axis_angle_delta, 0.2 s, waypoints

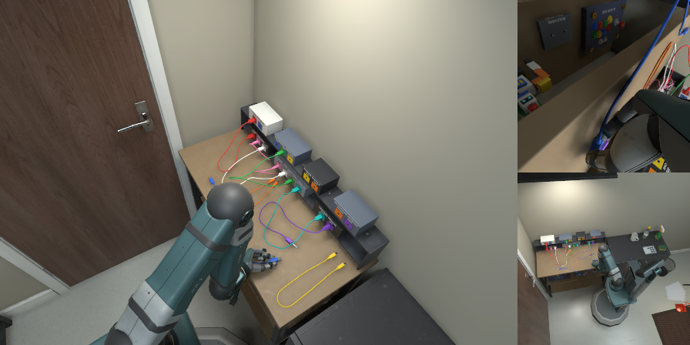R 168 -421 12, -34 -87 -36, 93 -25 -26, 4, tips 15 33 124, 16 58 126, 7 44 67. Base. Camera -153 -144 977, 55 -35 -76, -51 -86 3

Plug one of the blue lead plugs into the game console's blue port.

position: 0.0 0.0 -0.1; rotation: 0.31 -0.48 0.82 0.1; gripper: 0.0; thumb: 0.3 2.4 -0.9; index: 0.3 -2.0 -0.8; middle: 0.0 0.0 -0.1
base: 0.0 0.0 0.0
